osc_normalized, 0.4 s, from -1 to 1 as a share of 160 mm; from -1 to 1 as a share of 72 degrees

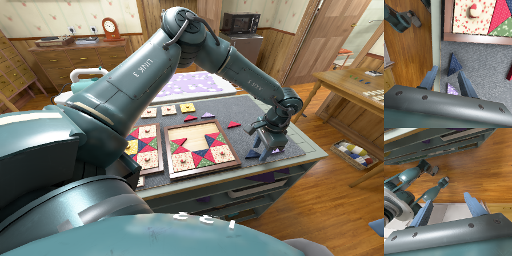R 374 -184 175, -19 13 -97, 81 -55 -23, 75. L 496 59 56, 0 0 -100, 75 67 0, 49. Base. Head 38 43. Camera 94 51 469, 57 46 -68, 62 -78 0

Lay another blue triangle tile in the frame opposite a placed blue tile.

[0.000, 0.000, 0.000, 0.000, 0.000, 0.000, -0.37, 0.070, 0.100, -0.023, 0.000, -0.001, 0.029, 0.11, 0.000, 0.000, 0.000, 0.000, 0.000]
